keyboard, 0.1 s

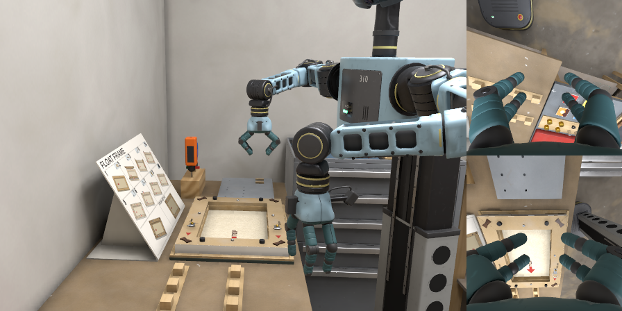R 91 325 1440, 1 100 -1, 100 -1 -5, 44, tips 19 -30 114, 19 30 114, -19 30 114, -19 -30 114. L 147 367 753, 0 100 0, 24 0 -97, 59, tips 18 38 131, 19 -38 131, -19 -38 131, -19 38 131. Base. Camera 503, 0 22 98, 100 -1 0

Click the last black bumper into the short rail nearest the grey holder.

esc
